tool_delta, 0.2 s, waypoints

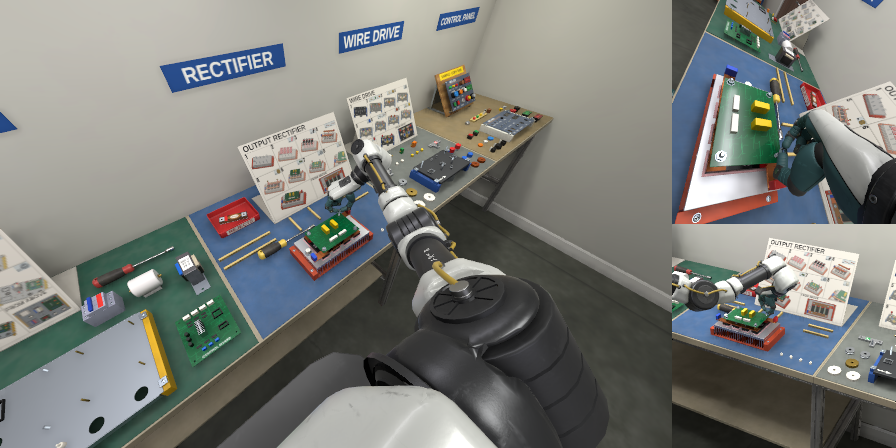R 6 602 598, -9 100 -2, -98 -9 -19, 1, tips 18 34 106, 18 57 108, 7 43 67, -10 41 60, -21 40 55. Base. Head -40 48. Camera 699, 0 74 67, 100 0 0

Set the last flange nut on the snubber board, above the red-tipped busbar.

R500499508500500501499t500502498i501497498m500500500r500499501l500500500 B500500501
